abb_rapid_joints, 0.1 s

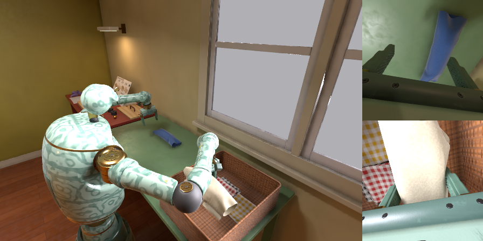R joints 101 71 -85 111 -139 133 80, 426 -398 172, -10 -15 -98, -100 0 10, 72. L joints 100 59 -85 91 120 -107 -24, 552 369 166, 14 0 -99, 99 1 14, 103. Torso joints 286. Base. Camera -69 -872 819, 54 73 -43, 80 -60 0
T_ROB_R: MoveAbsJ [100.7,71.3,-85.4,111.0,-139.4,132.7,80.0], vmax, fine, tool0;
T_ROB_R: g_MoveTo 72.0;
T_ROB_L: MoveAbsJ [99.8,59.3,-85.3,91.1,119.9,-106.9,-23.7], vmax, fine, tool0;
T_ROB_L: g_MoveTo 102.6;
Set_torso [285.8];
Set_base [0.0,0.0,0.0];

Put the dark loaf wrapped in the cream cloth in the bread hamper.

T_ROB_R: MoveAbsJ [96.9,71.4,-84.6,111.5,-138.9,128.2,82.8], vmax, fine, tool0;
T_ROB_R: g_MoveTo 69.8;
